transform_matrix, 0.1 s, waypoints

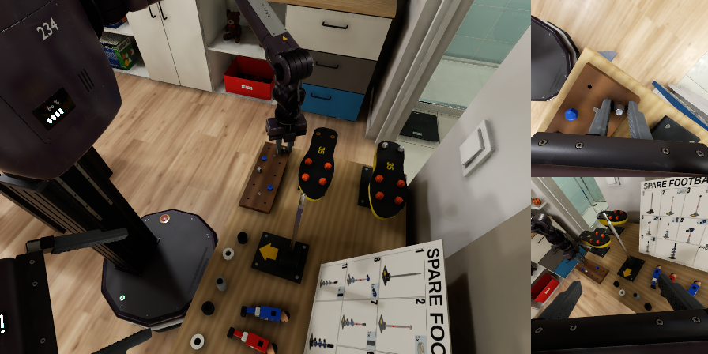R 370 -240 334, 53 64 -56, 56 -76 -32, 110. L 464 293 27, 0 0 -100, 89 46 0, 24. Base. Camera 551 -282 669, -15 57 -81, 97 25 0
right matrix: 0.631 0.564 0.533 0.370 0.143 -0.759 0.635 -0.240 0.763 -0.325 -0.559 0.334; gripper: 0.110
left matrix: -0.460 0.888 -0.002 0.464 0.888 0.460 0.002 0.293 0.002 -0.001 -1.000 0.027; gripper: 0.024
base: 0.000 0.000 0.000

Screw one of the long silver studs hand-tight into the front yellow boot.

right matrix: 0.630 0.565 0.533 0.369 0.143 -0.759 0.635 -0.240 0.763 -0.324 -0.559 0.335
left matrix: -0.448 0.894 0.002 0.463 0.894 0.448 0.003 0.293 0.001 0.003 -1.000 0.027; gripper: 0.009
